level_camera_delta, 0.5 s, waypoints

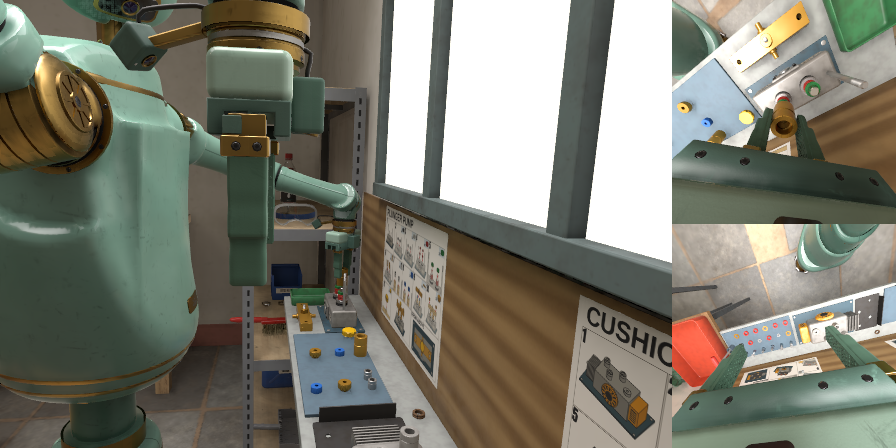R -55 65 309, 0 100 0, -10 0 99, 110. L 28 337 1233, -1 100 0, 59 1 81, 32. Base. Camera 480, 0 16 99, 100 -3 0

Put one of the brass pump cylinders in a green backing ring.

R500500500 L501506498500500500468 B500500500
